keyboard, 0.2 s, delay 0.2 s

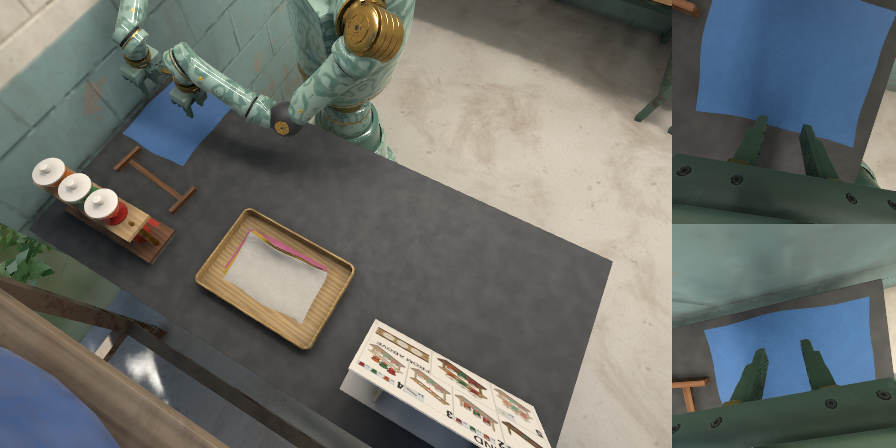R -600 933 868, -22 97 12, 49 0 87, 40. L -446 933 777, -22 97 12, 49 0 87, 40. Base. Camera 1035, -2 92 39, 100 2 0

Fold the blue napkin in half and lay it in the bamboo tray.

R> a5 f27 w3 L> a4 f28 w3
